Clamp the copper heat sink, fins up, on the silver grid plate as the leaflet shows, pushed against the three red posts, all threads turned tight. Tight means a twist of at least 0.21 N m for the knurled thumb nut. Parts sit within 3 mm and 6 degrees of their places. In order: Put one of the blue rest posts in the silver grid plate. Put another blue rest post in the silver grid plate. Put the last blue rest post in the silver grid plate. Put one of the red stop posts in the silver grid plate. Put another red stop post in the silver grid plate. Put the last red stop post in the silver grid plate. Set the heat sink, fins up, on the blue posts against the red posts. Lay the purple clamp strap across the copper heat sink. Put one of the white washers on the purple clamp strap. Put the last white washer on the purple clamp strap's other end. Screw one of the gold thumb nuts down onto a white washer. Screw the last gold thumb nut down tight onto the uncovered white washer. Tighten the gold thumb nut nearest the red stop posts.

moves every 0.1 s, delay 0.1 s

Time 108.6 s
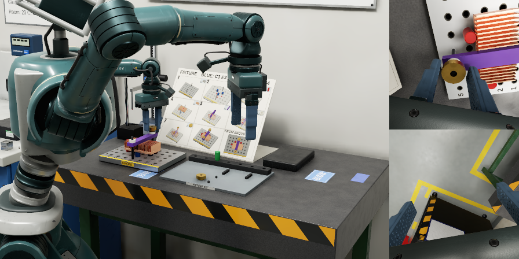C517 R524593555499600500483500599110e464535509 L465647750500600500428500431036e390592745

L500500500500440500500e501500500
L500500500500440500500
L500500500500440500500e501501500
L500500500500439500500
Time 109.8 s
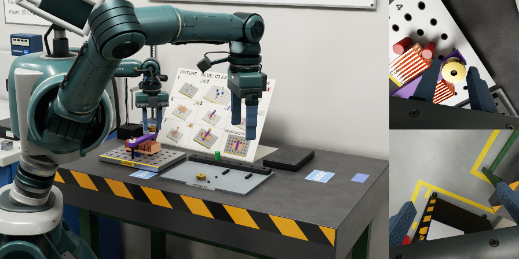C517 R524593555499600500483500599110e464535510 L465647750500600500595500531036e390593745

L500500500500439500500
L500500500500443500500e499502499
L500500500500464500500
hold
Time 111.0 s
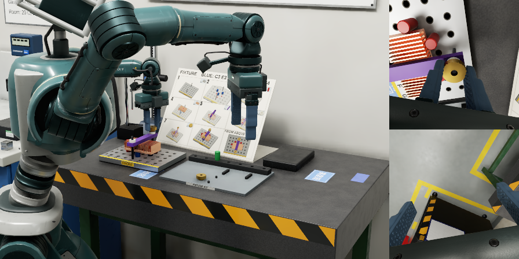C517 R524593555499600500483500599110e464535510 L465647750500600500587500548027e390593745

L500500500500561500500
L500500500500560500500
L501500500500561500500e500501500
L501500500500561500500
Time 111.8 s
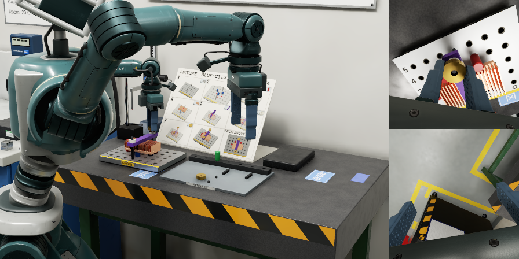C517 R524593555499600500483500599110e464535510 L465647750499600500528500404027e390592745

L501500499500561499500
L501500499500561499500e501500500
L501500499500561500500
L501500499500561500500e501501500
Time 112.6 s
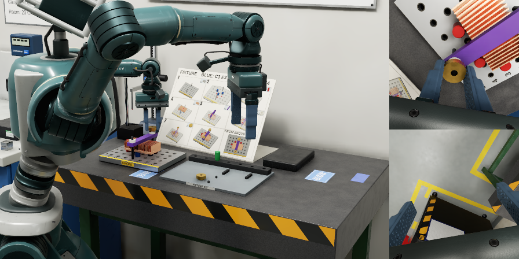C517 R524593555499600500483500599110e464535510 L465647750500600501400500494027e390592745

L501500499500561500500
L500500499500561500500e498502499
L500500499500562500500
L500500499500557500500
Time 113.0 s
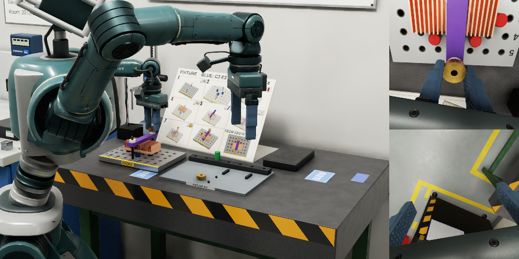C517 R524593555499600500483500599110e464535510 L465647750500600501433499574027e390592745

L500500499500536500500
L500500499500513500500
hold
hold
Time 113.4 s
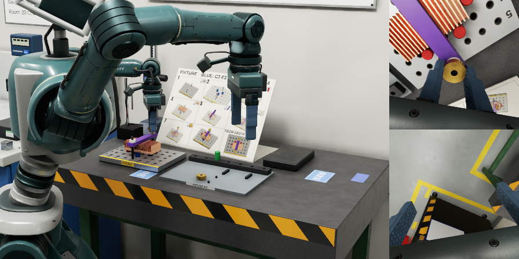C517 R524593555499600500483500599110e464535509 L465647750500600501481499598027e390592745

L500500499500500500514
hold
hold
hold
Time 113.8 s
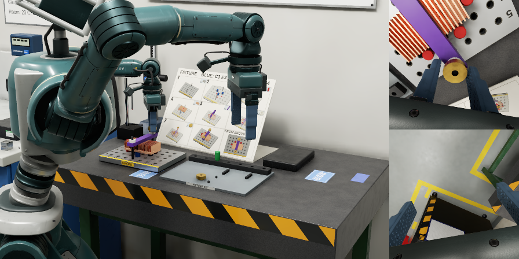C517 R524593555499600500483500599110e464535509 L465647750500600501481499598040e390592745

L501493499500498500500
L502481497500496500500
L507476489500489500500
L515482476500477500500
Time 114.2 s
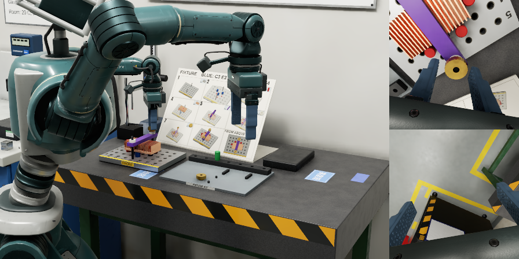C517 R524593555499600500483500599110e464535509 L465644749500600501478499598041e390591745

L521493467500469500500
L524502463499467500500
L524507462499467500500
L523510462500466500500
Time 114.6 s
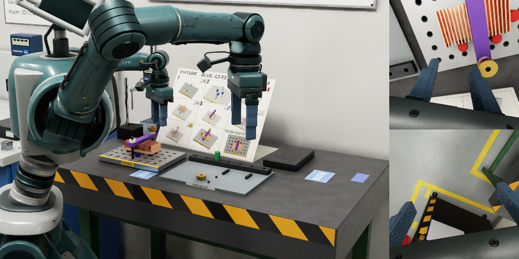C517 R524593555499600500483500599110e464535509 L473640737500600501442499582041e399588747

L523510463500466500500
L523511464499466500500
L524511463499466500500
L523510463500466500500e541491497
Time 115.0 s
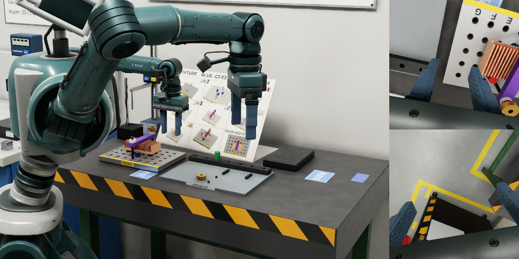C517 R524593555499600500483500599110e464535510 L483644720500600501410499544041e414584749

L523510463500466500500e543489494
L524510464500466500500
L524511464499466500500
L523511463499466500500
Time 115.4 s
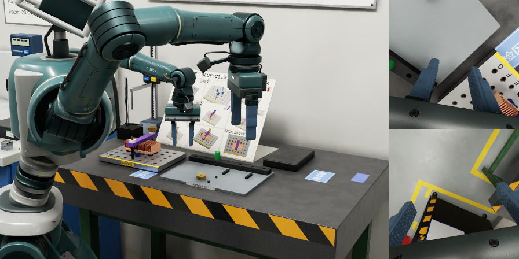C517 R524593555499600500483500599110e464535510 L493649704499600501400499496041e433580746

L523512464500466500500
L523514465500466499500
L519518471500473499500e534502482
L512521481500484500500
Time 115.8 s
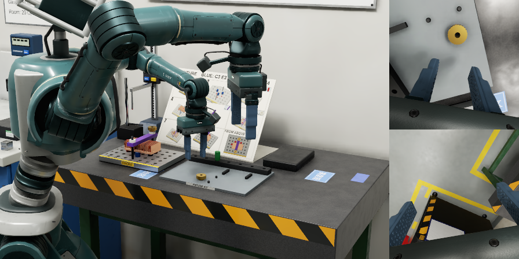C517 R524593555499600500483500599110e464535510 L503654688499600500414500448041e451581739

L506518490500493500500
hold
hold
L500499500
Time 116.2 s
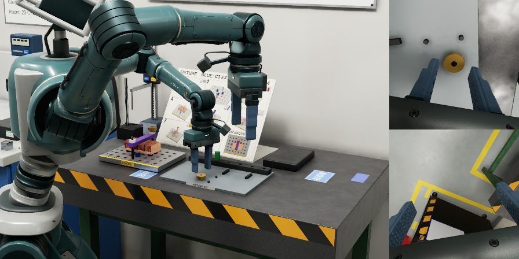C517 R524593555499600500483500599110e464535510 L507661683499600500423500436041e458582735

hold
hold
L500505500
L500510500500500499500
L500512500
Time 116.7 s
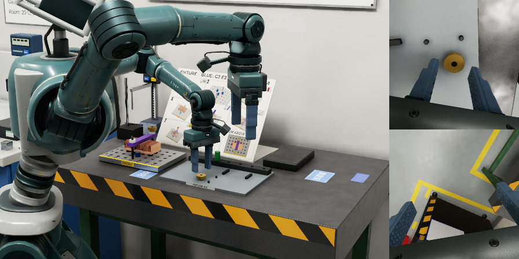C517 R524593555499600500483500599110e464535510 L507661683500600500423500436041e458583735

L500511500
L500509500
L500508500
hold
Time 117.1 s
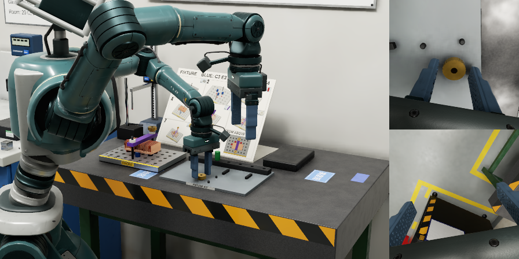C517 R524593555499600500483500599110e464535510 L507666683500600500423500436041e458585734

hold
hold
L500500500
L500500500500500500460
hold
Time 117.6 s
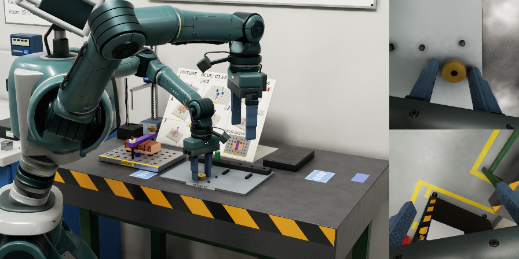C517 R524593555499600500483500599110e464535510 L507667683500600500423501436041e459585734

hold
hold
L500498500
L497488502500494500500
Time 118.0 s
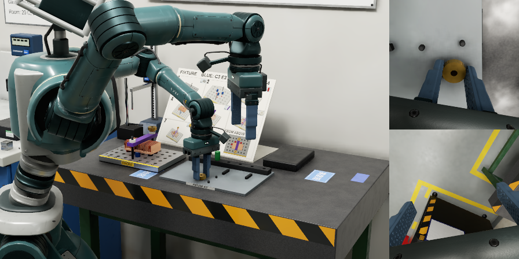C517 R524593555499600500483500599110e464535510 L507667683500600500423500436029e459585734

L493477505500486500500
L484475512500472500500
L476478517500458500500
L471483521500451501500e463494518
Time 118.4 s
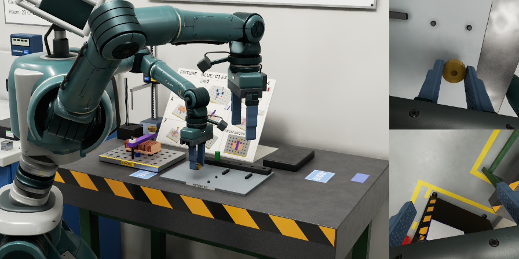C517 R524593555499600500483500599110e464535510 L502659686501600500446501416029e453583738

L470486522500450501500e463496515
L469488522500450501500e460500514
L469488522500450500500e457502512
L469488521500450500500
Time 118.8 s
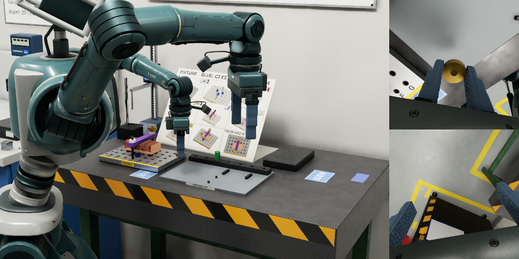C517 R524593555499600500483500599110e464535510 L489652696501600500517500401029e437581745

L469487521500450501500
L469487522500450501500
L469488522500450501500
L470488522500450501500
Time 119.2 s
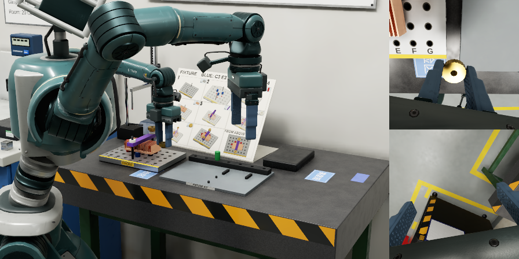C517 R524593555499600500483500599110e464535510 L475647705501600500579499439029e416584749

L470488522501450501500
L470488522501450501500
L469488521500450501500
L469489522500450501500e457517486
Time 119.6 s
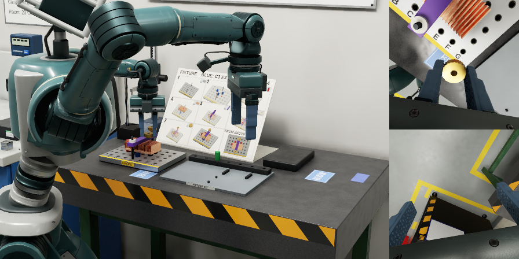C517 R524593555499600500483500599110e464535510 L462642715500600501600500509029e396590747

L470493521500454501500e462519483
L476503517500467500500
L484512511501483500500
L492511506501494501500
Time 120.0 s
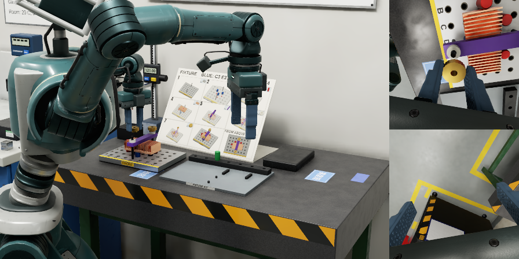C517 R524593555499600500483500599110e464534509 L451641723500600500579500562029e380596740

hold
hold
hold
L500501500499500500500
L501502499
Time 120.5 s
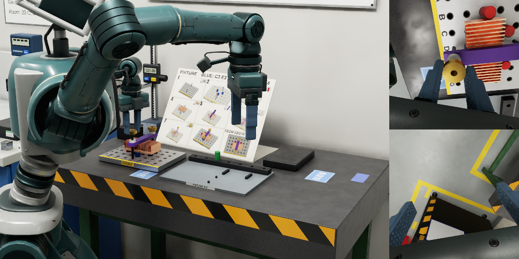C517 R524593555499600500483500599110e464535509 L450643724499600501577500564029e377597739

L500504499
L500505500
L500506500
L500507500
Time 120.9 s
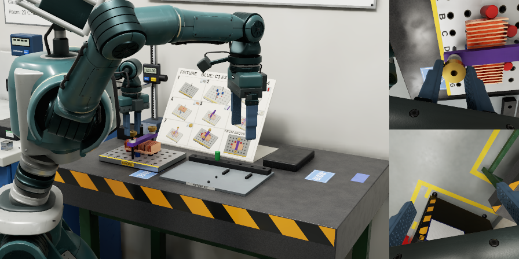C517 R524593555499600500483500599110e464535509 L450644724499600500577501564029e377597739

L500505500
hold
hold
L501501500500523499500
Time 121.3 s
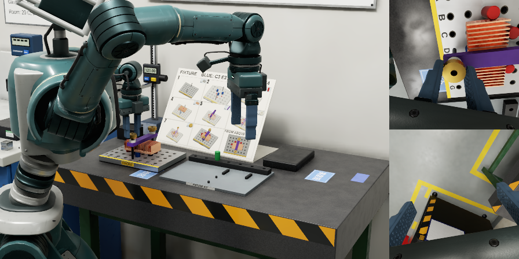C517 R524593555499600500483500599110e464535509 L450646724499600500577501564029e377596739

L501501500500547499500e500500500
L501501500500557500500
L501501500499558500500e500499501
L501501500499558500500
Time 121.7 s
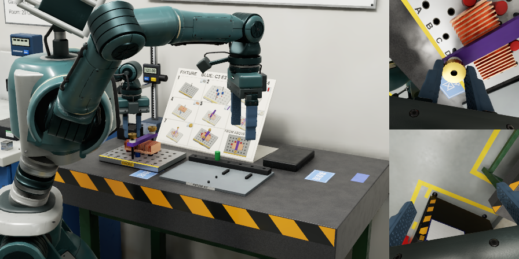C517 R524593555499600500483500599110e464535510 L450646724499600500599501516029e377596739

L501501500500558500500e501501500
L501501500500557499500
L500501500499557500500
L500501500499558500500e500497501
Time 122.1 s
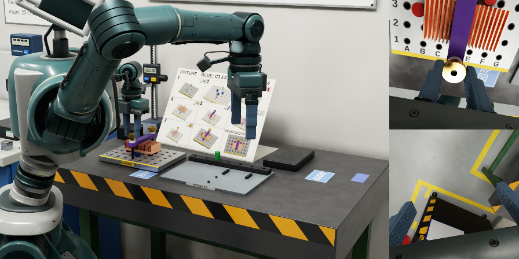C517 R524593555500600500483500599110e464535510 L450646724499600500578501437029e377596739

L500501500499558500500
L500501500500557500500e500501500
L500501500500557500500
L500501500499557500500e500498500
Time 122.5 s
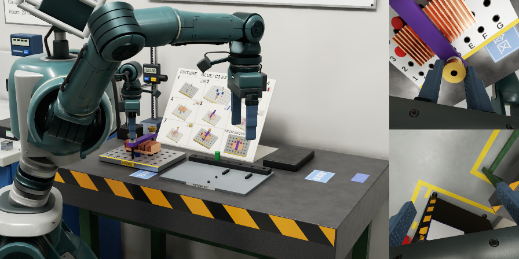C517 R524593555499600500483500599110e464535510 L450646724499600501504501400029e377595739

L500501500499557500500
L500501500499557500500e500501499
L500501500499557500500
L500501500499557500500e500498500
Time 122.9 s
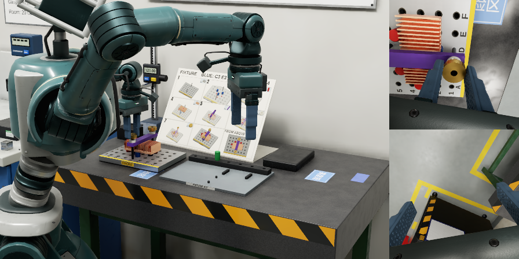C517 R524593555499600500483500599110e464535510 L450646724499600501428500431029e377594739

L500501500499557500500
L501501500500557500500e501501500
L501501500500557500500
L501501500500558500500
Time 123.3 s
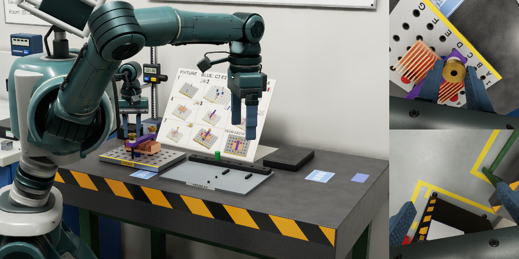C517 R524593555499600500483500599110e464535510 L450646724500600501400500507029e376594739

L501501500500558500500e501500500
L501501500499557500500
L501501500499557500500
L501501500500557500500e501497501
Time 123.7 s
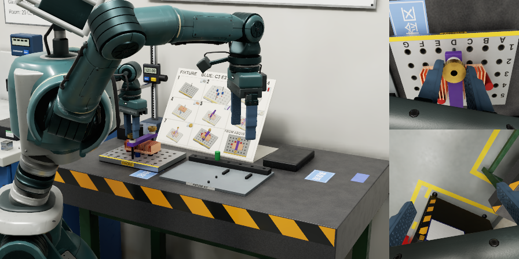C517 R524593555499600500483500599110e464535510 L450646724500600501439499579029e376593739

L501501500500553500500
L501501500500534500500
L501501500500513500500
hold
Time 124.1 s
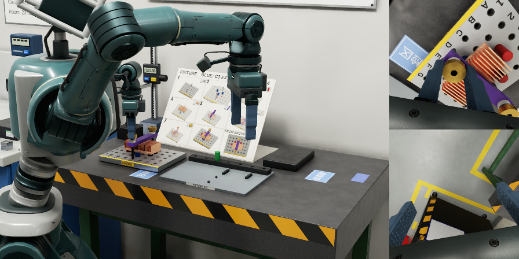C517 R524593555499600500483500599110e464535510 L450646724500600501505499600029e376592739

hold
L501501500500475500510e501503500
L501501500500450500507
L501501500500440500500e500503500
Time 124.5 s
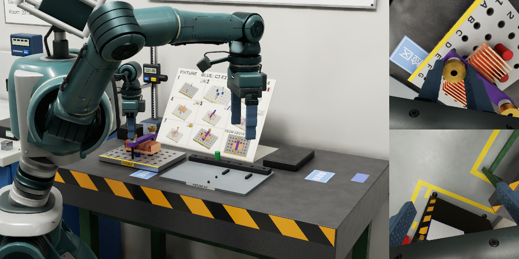C517 R524593555499600500483500599110e464535510 L450646724500600501494499600031e376592739

L500500500500439500500
L500499500500439500500e500501500
L499500500500439500500
L500500500501439500500e500503500
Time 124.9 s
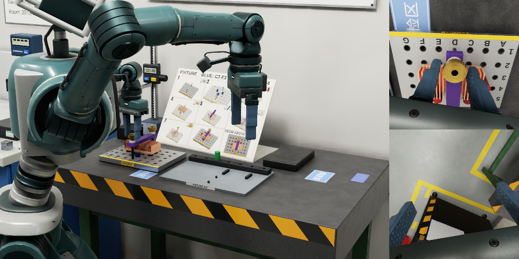C517 R524593555499600500483500599110e464535510 L450647724500600501418499558036e376593739

L500500500501440500500
L500499500500440500500e501502500
L500500499500439500500
L500500499500439500500e500503500
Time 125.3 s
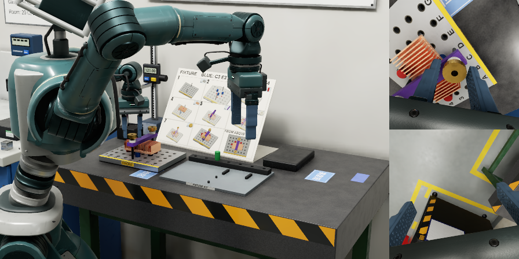C517 R524593555499600500483500599110e464535510 L450646724499600501404500472036e377594739

L500500500500440500500
L500500500500439500500e500502500
L500500500501439500500
L500500500501439500500e500505499
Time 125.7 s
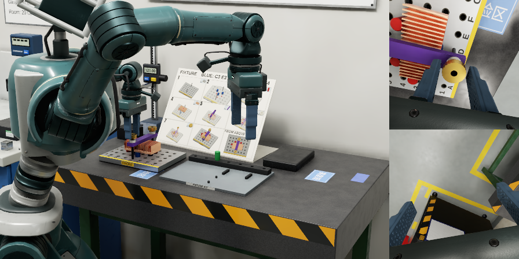C517 R524593555499600500483500599110e464535510 L450647724499600500462500408036e377594739

L500500500500440500500
L500500500500439500500
L499500500500439500500e500502499
L500499500501440500500
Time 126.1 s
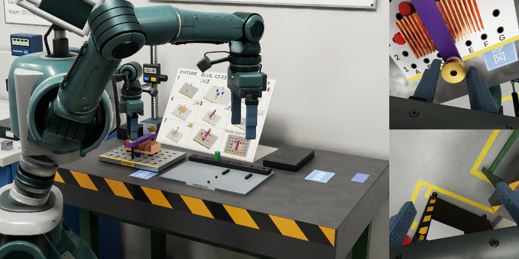C517 R524593555499600500483500599110e464535510 L450647724499600500549501413036e377595739

L500500500500440500500e500504499
L500500499500439500500
L500500500500439500500e500503499
L500500500500440500500
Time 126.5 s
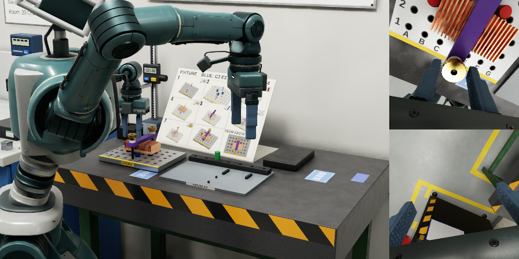C517 R524593555500600500483500599110e464535510 L450646724500600500599500483036e376596739

L500500500500439500500e501503499
L500500500500439501500
L500500500501443501500e501503501
L500500500501464500500
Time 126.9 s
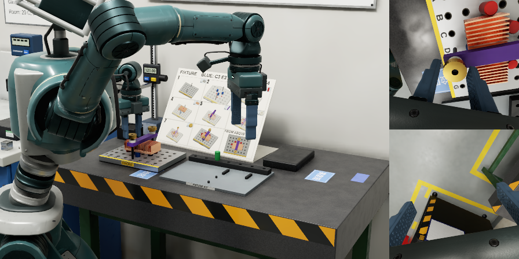C517 R524593555499600500483500599110e464535509 L450646724500600500575500566036e376597738

L500500500500487500500
hold
L500500500500500500500
hold
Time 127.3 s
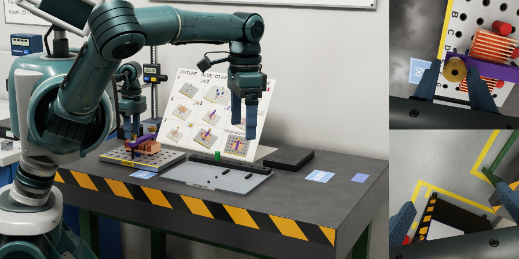C517 R524593555499600500483500599110e464535510 L450646724499600500550500587036e377597738

L500500500500504500485
L500500500500525500500
L500500500500547500500
L500500499499559500500e500500500
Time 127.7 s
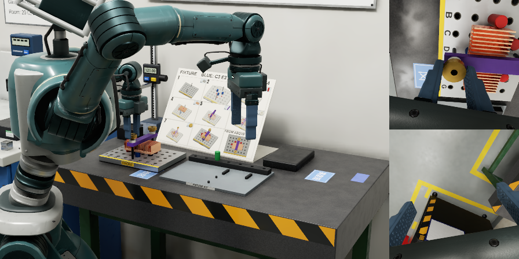C517 R524593555499600500483500599110e464535510 L450646724499600501569500572029e376597738

L500500499499561500500
L500500499499560500500
L500500499500561500490e500498501
L500500499500561500500
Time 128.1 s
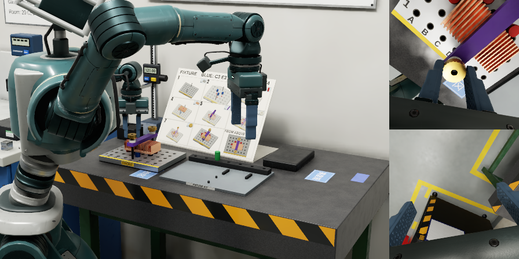C517 R524593555499600500483500599110e464535510 L450646724499600500600501491029e376595739

L500500499499561500500e501502500
L500500499499561500500
L500500499499561500500
L500500499500561500500e500500500
